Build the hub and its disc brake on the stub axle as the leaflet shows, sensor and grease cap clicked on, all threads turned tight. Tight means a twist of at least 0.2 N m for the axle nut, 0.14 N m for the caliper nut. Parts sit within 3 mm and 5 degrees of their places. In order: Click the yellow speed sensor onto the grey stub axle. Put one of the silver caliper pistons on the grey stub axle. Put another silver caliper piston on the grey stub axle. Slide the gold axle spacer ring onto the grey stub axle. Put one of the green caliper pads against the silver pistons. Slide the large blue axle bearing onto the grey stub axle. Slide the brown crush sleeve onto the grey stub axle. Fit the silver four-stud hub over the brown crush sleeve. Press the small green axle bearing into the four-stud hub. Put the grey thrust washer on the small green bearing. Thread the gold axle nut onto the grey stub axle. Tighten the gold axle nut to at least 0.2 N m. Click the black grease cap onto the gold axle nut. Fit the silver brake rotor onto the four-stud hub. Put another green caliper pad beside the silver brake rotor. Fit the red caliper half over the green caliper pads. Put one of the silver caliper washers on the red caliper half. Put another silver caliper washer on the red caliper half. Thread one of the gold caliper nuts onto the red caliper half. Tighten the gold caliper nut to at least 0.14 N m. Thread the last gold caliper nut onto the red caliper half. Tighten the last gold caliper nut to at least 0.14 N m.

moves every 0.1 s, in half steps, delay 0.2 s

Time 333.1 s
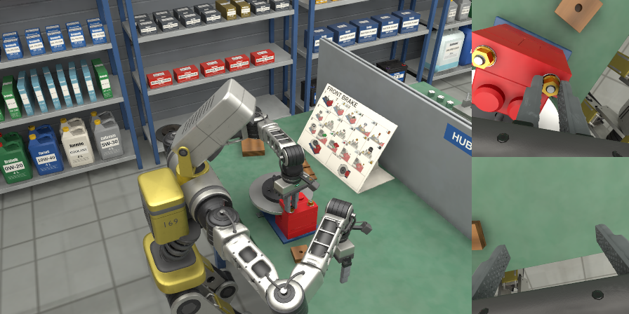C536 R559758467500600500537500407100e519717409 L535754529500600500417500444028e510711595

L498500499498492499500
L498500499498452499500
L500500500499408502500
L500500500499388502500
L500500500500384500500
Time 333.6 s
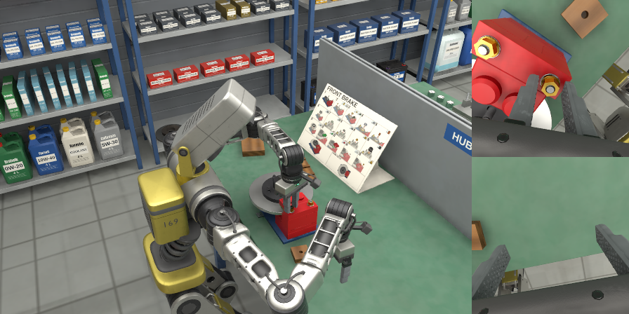C536 R559758467500600500537500407100e519717409 L535754528500600500434500425028e510711595

L500500500500382500500
L500500500500382500500
L500502500500382500500
L500500500500384500500
L500500500500384500500
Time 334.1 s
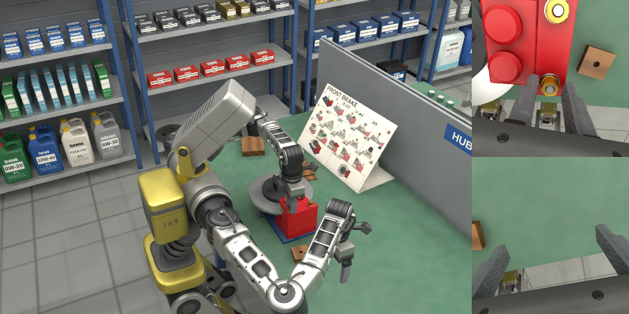C536 R559758467500600500537500407100e519717409 L535754528500600500535500406028e510709595

L500500500500382500500
L500500500498382499500
L500500500498382499500
L500500500500384500500
L500500500499384502500
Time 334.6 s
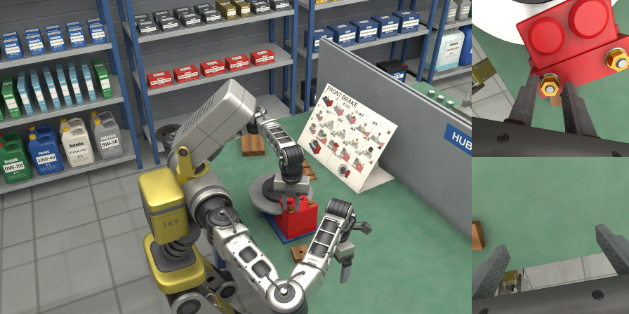C536 R559758467500600500537500407100e519717409 L535754528501600500599499488028e510706596

L500500500499382502500
L501500503500382500500
L500500500500384500500e496476500
L500500500500384500500
L500498500500382500500
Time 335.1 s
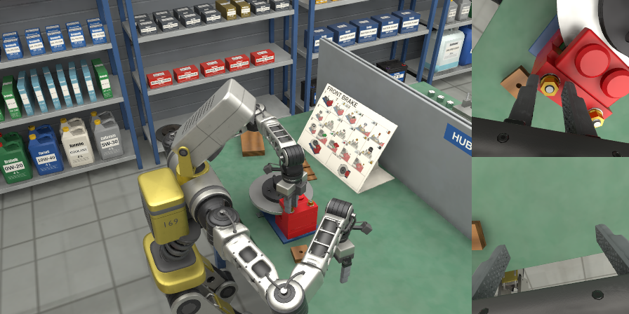C536 R559758467500600500537500407100e519717409 L535754528500600500557500582028e509703596

L500500500500382500500
L500500500500382500500
L500500500500384500500
L500500500500384500500
L500500500500390500472
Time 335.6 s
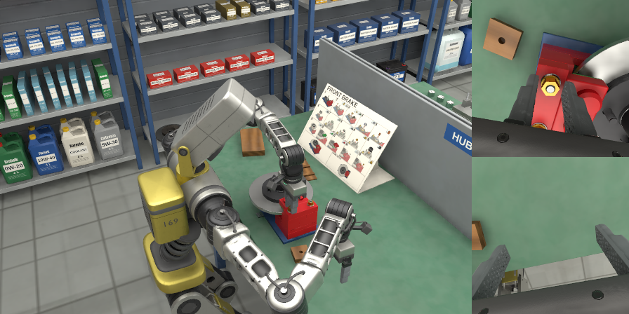C536 R559758467500600500537500407100e519717409 L535754528500600500453500588028e508698595

L500500500500430500500
hold
hold
L501500498500508500500
L501500498500548500500
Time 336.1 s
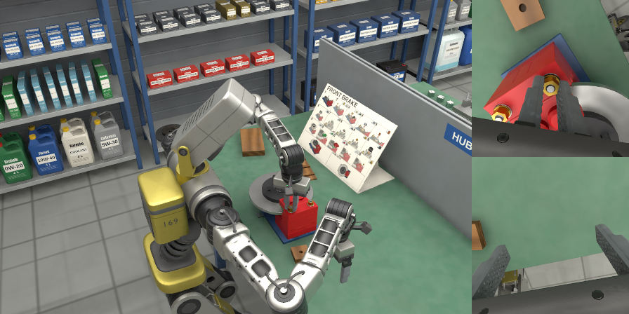C536 R559758467500600500537500407100e519717409 L535754529500600500410500543016e507694595

L501500498500592500500
L500500500500614500500
L500500500500618500500
L500500500500618500500
L500500500500618500500
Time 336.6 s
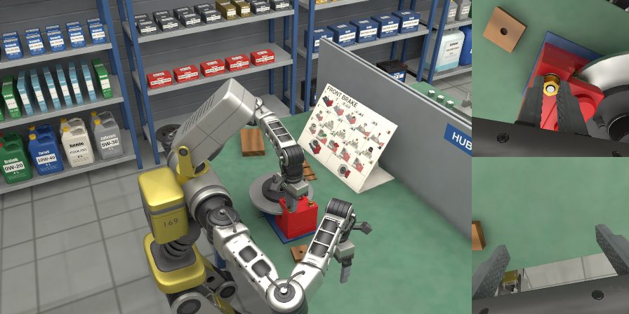C536 R559758467500600500537500407100e519717409 L535754528500600500456500590016e508697595

L500500500500618500500
L500500500500618500500
L500500500500616500500
L499500502500616500500
L499500502500618500500
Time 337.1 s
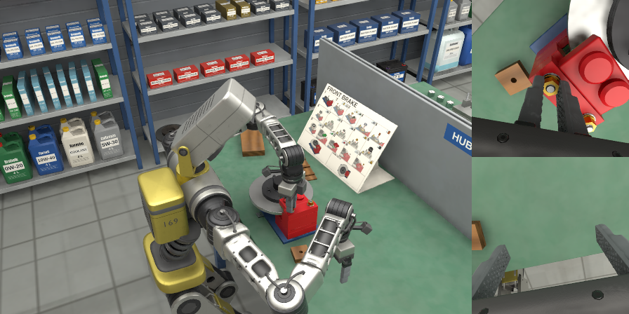C536 R559758467500600500537500407100e519717409 L535754528500600500551500586016e509702596

L499500502500618500500
L501500503500616500500
L501500503500616500500
L501500503500618500500
L501500503501618498500
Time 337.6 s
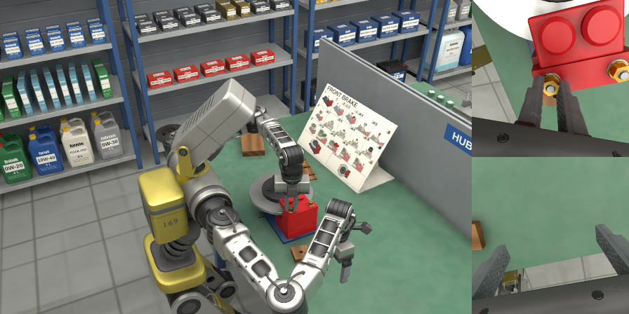C536 R559758467500600500537500407100e519717409 L535754528500600500599500484016e510706596

L502500501501616498500
L502500501500616500500
L502500501500618500500
L502500501500618500500
L502500501501618498500
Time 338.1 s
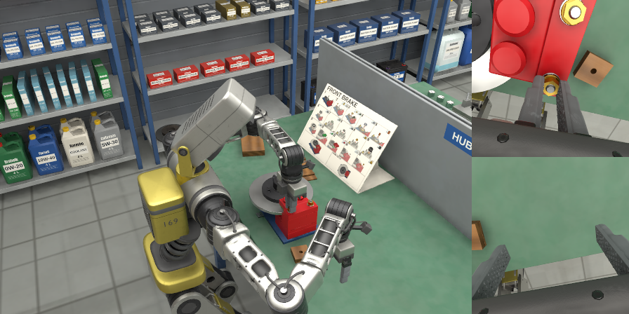C536 R559758467500600500537500407100e519717409 L534754528500600499532500405016e510709596

L502500501501616498500
L503500499500616500500
L503500499500610500500
L503500499500570500500
hold
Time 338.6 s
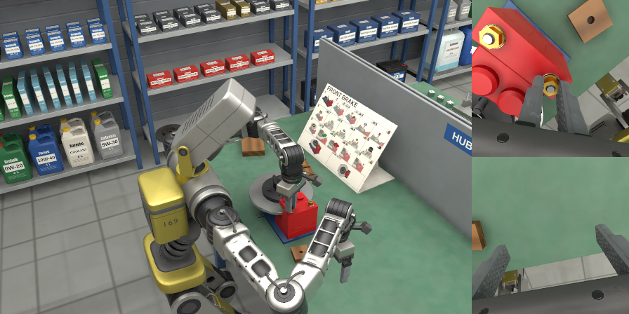C536 R559758467500600500537500407100e519717409 L534754528500600500439500421016e510711595

hold
hold
L503500499501500498512
hold
L498500499500500500500
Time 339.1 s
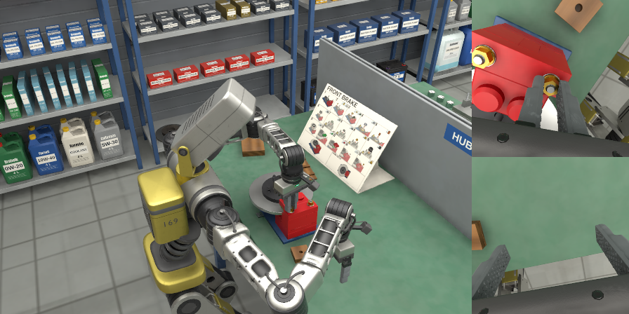C536 R559758467500600500537500407100e519717409 L535754528499600500418499443016e510711595

L498500499
L500500500500474500500
L500500500500430500500
L500500500500400500500
L500500500500390500500
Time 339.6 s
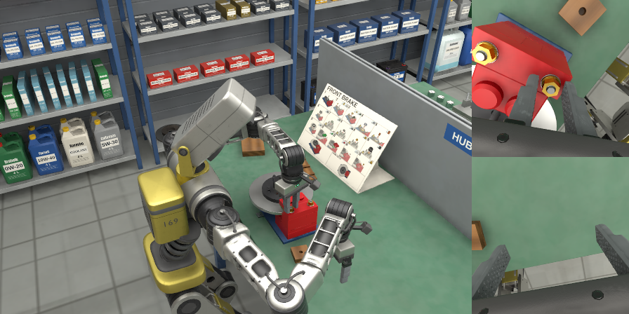C536 R559758467500600500537500407100e519717409 L535754528500600500422500438028e510711595

L500500500500388500500
L500500500498386499500
L500500500498386499500
L500500500500388500500
L500500500500388500500
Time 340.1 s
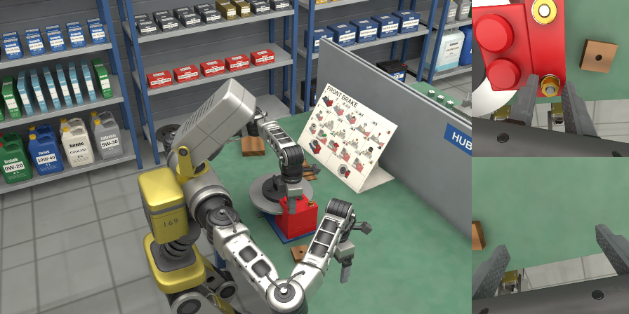C536 R559758467500600500537500407100e519717409 L535754528500600500510500400028e510709596

L500500500500388500500
L500500500499388502500
L500500500499388502500
L500500500500388500500
L500500500501388498500
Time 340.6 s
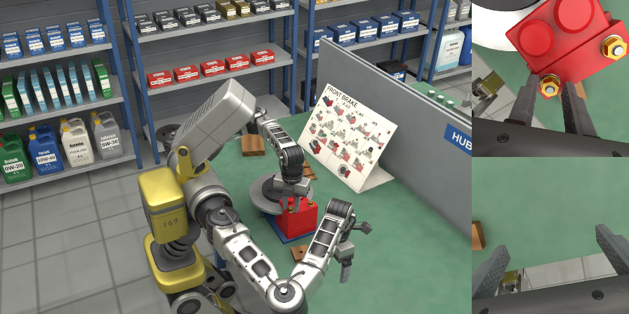C536 R559758467500600500537500407100e519717409 L535754528500600500591500458028e510707596

L500500500500386500500
L500500500500386500500
L500500500500388500500
L500500500500388500500
L500500500500388500500
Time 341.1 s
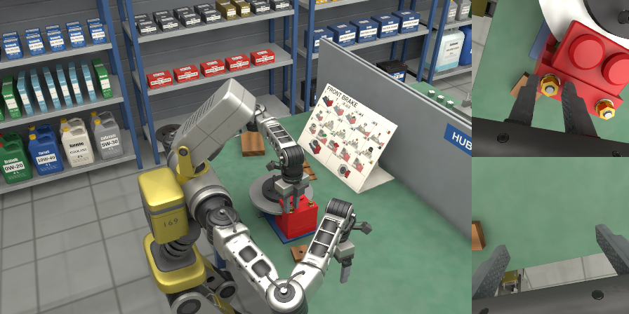C536 R559758467500600500537500407100e519717409 L535754528500600500575500567028e509704596

L500500500500388500500
L500500500500412500472
L500500500500456500500
hold
hold
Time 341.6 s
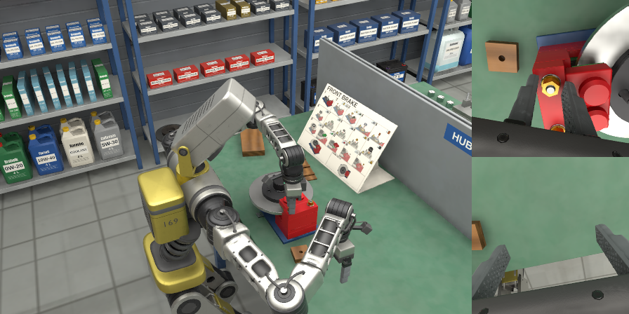C536 R559758467500600500537500407100e519717409 L535755528500600500494500600017e509700595

L500500500500526500500
L500500500500570500500
L500500500500602500500
L500500500500612500500
L500500500500612500500
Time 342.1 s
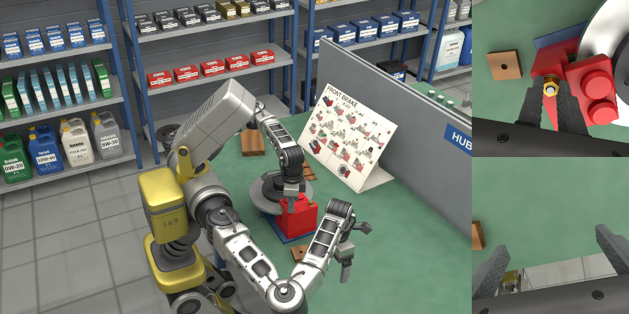C536 R559758467500600500537500407100e519717409 L535755528500600500525500597016e509701595

L500500500500612500500
L500500500500612500500
L502500501500612500500
L502500501500614500500
L502500501500614500500
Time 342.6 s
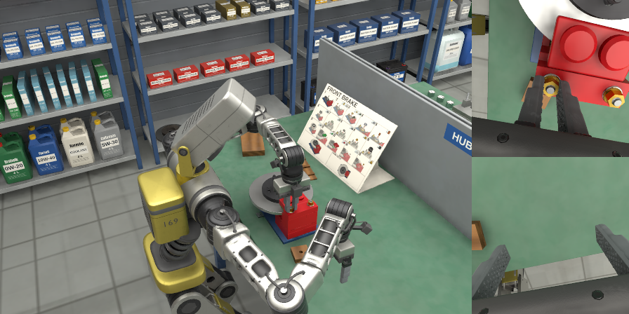C536 R559758467500600500537500407100e519717409 L535755528500600500596500527016e509705596

L502500501500612500500
L502500501500612500500
L502500501500612500500
L502500501500612500500
L502500501500612500500
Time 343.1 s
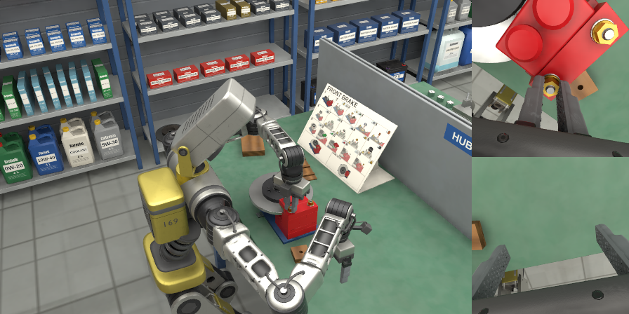C536 R559758467500600500537500407100e519717409 L535755528500600500571500430016e510708596

L502500501500612500500
L502500501500612500500
L502500501500612500500
L502500501500612500500
L502500501500614500500
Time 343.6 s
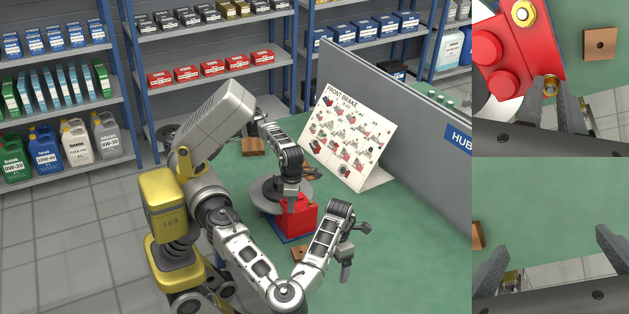C536 R559758467500600500537500407100e519717409 L535755528500600500475500403016e510710595

L502498501500588500500
L502498501500544500500
hold
hold
L500498500500502500512
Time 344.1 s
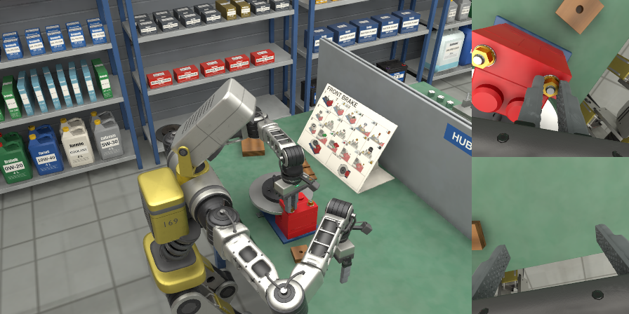C536 R559758467500600500537500407100e519717409 L535755528500600500418500442017e510711595

hold
L500500500500502500500
hold
L500500500500494500500
L500500500500462500500
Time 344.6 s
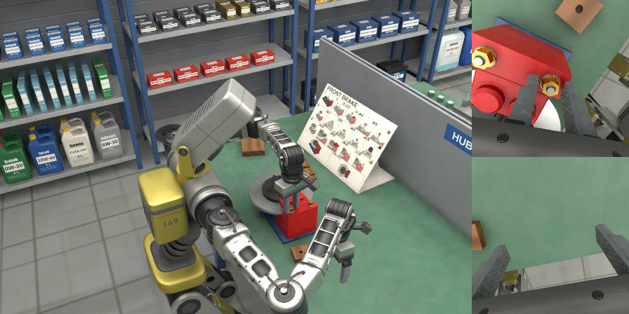C536 R559758467500600500537500407100e519717409 L535755528500600500418500443029e510711595

L500500500500426500500
L500500500500410500500
L500500500500408500500
L500500500500406500500
L500500500500412500472
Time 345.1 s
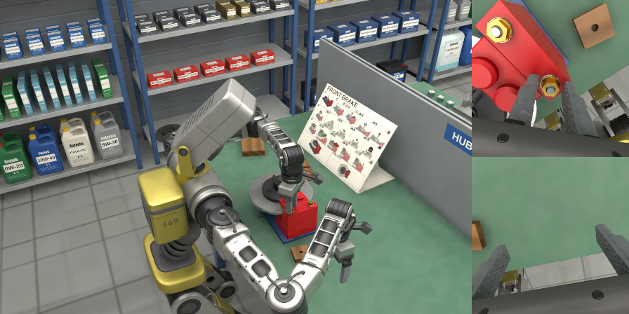C536 R559758467500600500537500407100e519717409 L535755528500600500458500409029e510711595

L500500500500446500500
L500500500500480500500
hold
L500500500500508500500
L500500500500540500500
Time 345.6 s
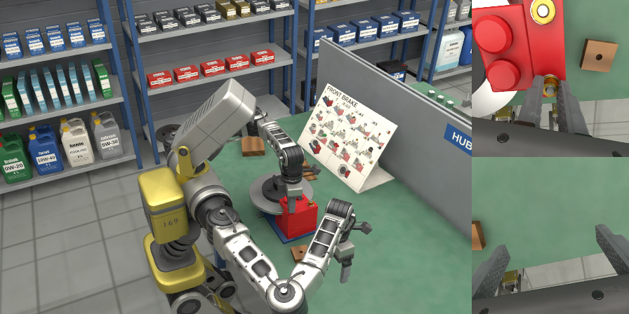C536 R559758467500600500537500407100e519717409 L535755528500600500509500400017e510709595

L500500500500570500500
L500500500500556500500
hold
hold
hold
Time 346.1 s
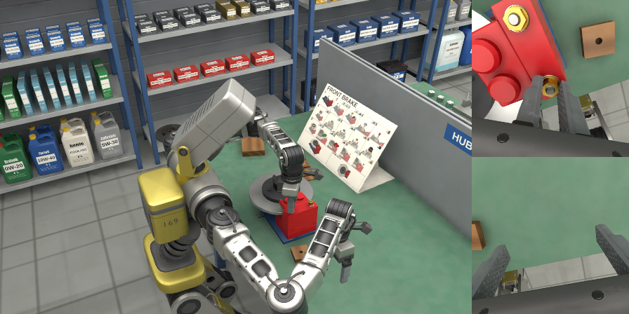C536 R559758467500600500537500407100e519717409 L535755528500600500474500403019e510710595

L499500502500502500510
hold
L500500500
hold
L497484501
L494456508
